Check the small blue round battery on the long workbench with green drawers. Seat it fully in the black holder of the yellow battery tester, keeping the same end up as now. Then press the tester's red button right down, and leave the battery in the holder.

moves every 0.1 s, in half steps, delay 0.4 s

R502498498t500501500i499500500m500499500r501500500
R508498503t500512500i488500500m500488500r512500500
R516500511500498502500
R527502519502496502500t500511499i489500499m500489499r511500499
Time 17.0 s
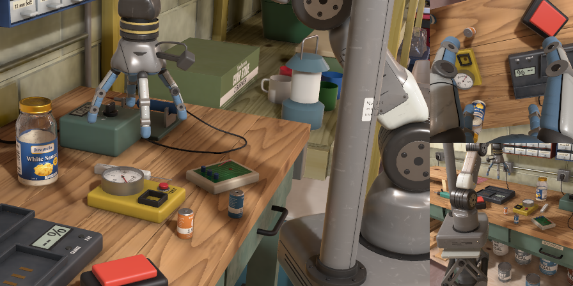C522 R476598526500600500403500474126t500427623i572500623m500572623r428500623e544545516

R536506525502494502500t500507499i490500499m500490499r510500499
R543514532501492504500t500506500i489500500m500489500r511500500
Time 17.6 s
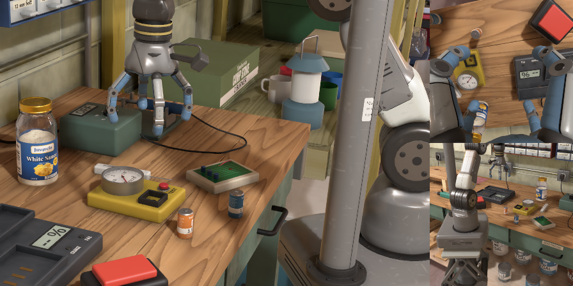C522 R482600531498600500404498471101t500442623i557500623m500557623r443500623e549541517

R552532540503484507500t500509500i488500500m500488500r512500500
R552534540503482507500t500509500i493500500m500493500r507500500
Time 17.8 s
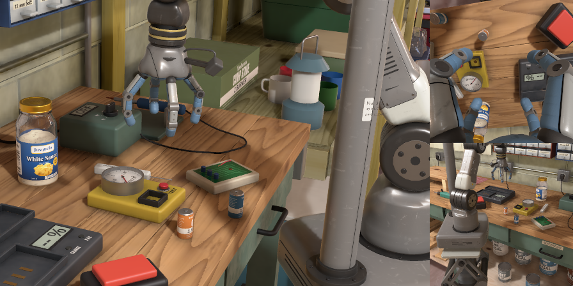C522 R487603535496600501406497467091t500445623i550500623m500550623r450500623e554539517

R552536540503482507500t500509500i495500500m500495500r505500500
R550536538502484509500t500512500i496500500m500496500r504500500
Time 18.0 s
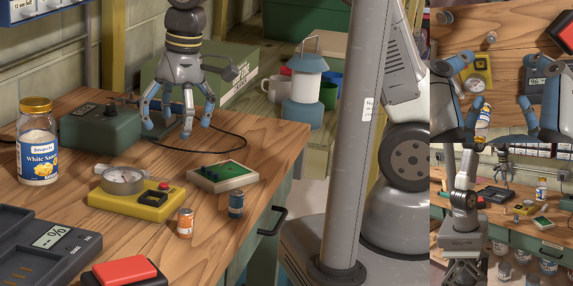C522 R492606540493600501408494462081t500449623i543500623m500543623r457500623e559536518

R550538538504484509500t500504499i493500498m500493498r507500498
R548538537505484507500t500516496i474500491m500474491r526500491
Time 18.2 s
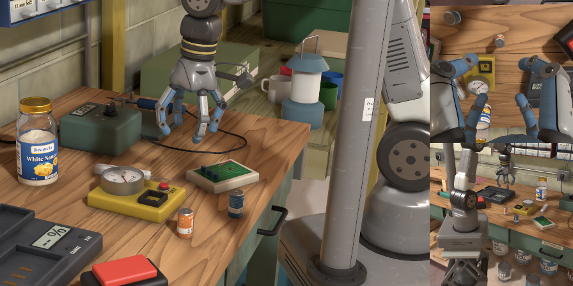C522 R498610544491600501411492456069t500454623i537500623m500537623r463500623e563535518

R546540537503486505500t500504499i494500498m500494498r506500498
R544542537501488504500t500517495i481500492m500481492r519500492
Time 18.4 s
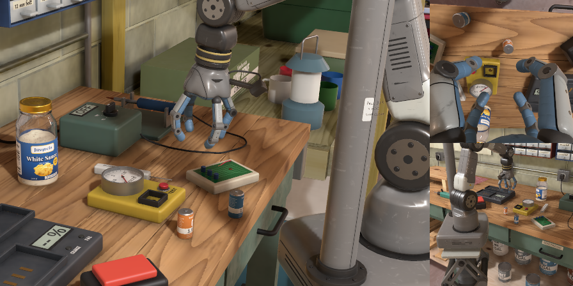C522 R503614548488599501414490450062t500460623i534500623m500534623r466500623e567534519

R544544535501488504500t500497502i513500504m500513504r487500504
R541542530501490504500
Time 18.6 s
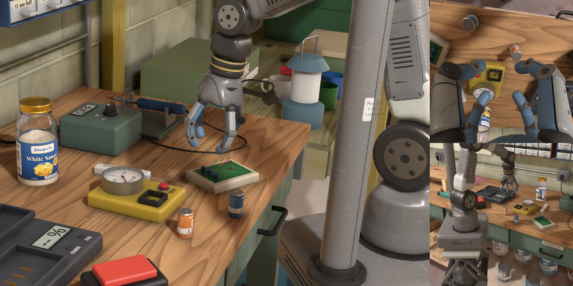C522 R508619553484599502418488445053t500464623i531500622m500531622r469500622e569533519

R534540525501494504500
R525534519
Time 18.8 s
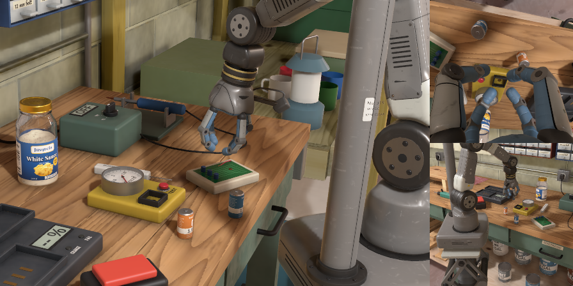C522 R512623557482598502421487441035t500471621i519500619m500519619r481500619e571533520

R520530514502498500500
R513524508
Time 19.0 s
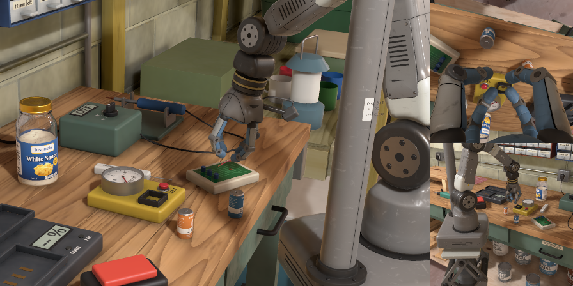C522 R517628560480598501424486437032t500474621i520500619m500520619r480500619e571534522

R507520505
R504512501
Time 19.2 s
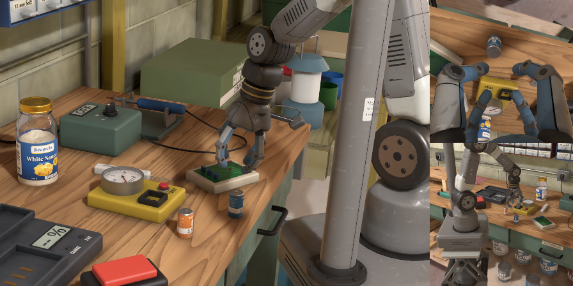C522 R520633563479598501425485436047t500469623i530500623m500530623r470500623e570534524

hold
R502498498
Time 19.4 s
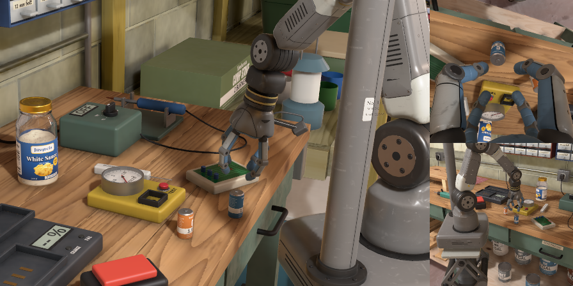C522 R521636564479598502425485435049t500468623i531500623m500531623r469500623e569535526

hold
hold
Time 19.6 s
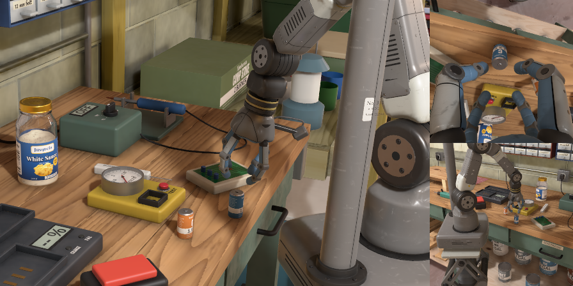C522 R522638565479598502425485435050t500468623i531500623m500531623r469500623e568535527

hold
hold
R504496499
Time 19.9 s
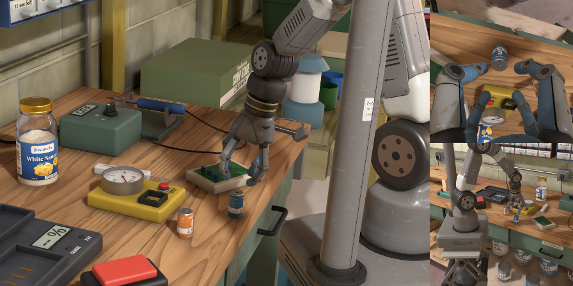C522 R522638565479598502425485435050t500468623i531500623m500531623r469500623e568535528

hold
R504496499
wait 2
R502514500
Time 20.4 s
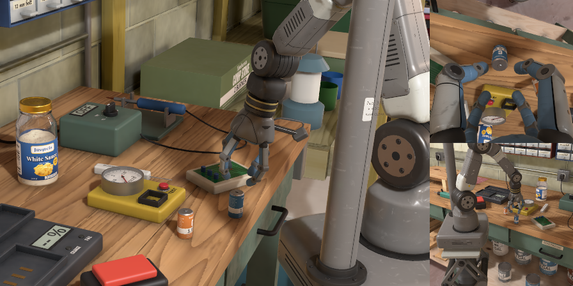C522 R522638565479598502425485435050t500468623i531500623m500531623r469500623e568535528

R502532502
R501544504500502500500
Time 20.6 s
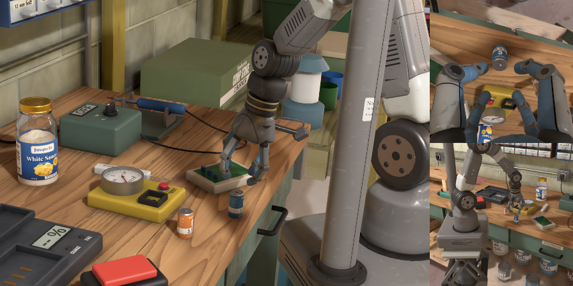C522 R522638565479598502425485435050t500468623i531500623m500531623r469500623e568535527

R499548504t500505500i496500500m500496500r504500500
R500540502
R500528500i496500500m500496500r504500500
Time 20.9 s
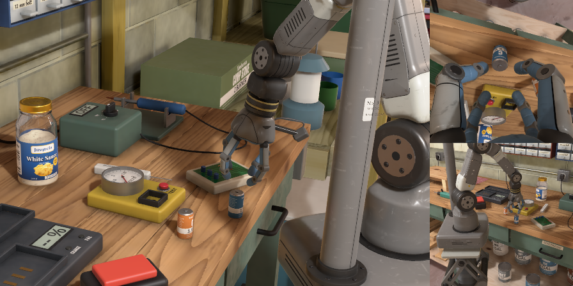C522 R522639565479598502425485435050t500468623i531500623m500531623r469500623e568536528

R502514498t500504500i496500500m500496500r504500500
Rt500504499i495500499m500495499r505500499
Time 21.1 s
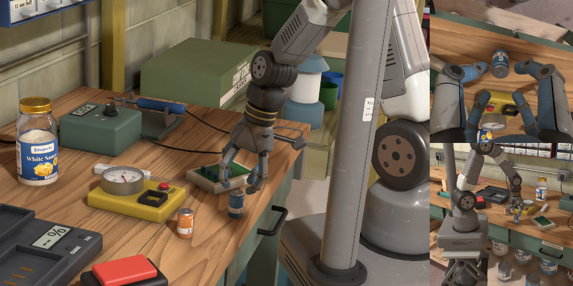C522 R522644565479598502425485436050t500468623i531500623m500531623r469500623e565537531

Rt500513495i482500493m500482493r518500493
Rt500503499i496500499m500496499r504500499
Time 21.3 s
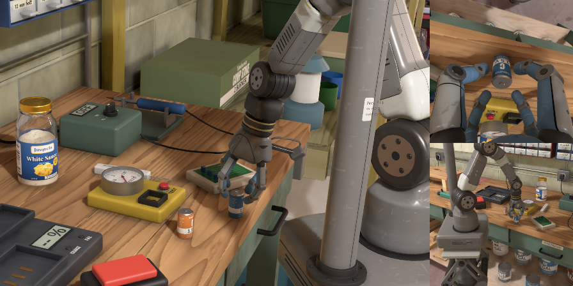C522 R522649566480598502425485436044t500472623i529500623m500529623r471500623e562539534

Rt500510496i486500494m500486494r514500494
Rt500501500i497500500m500497500r503500500
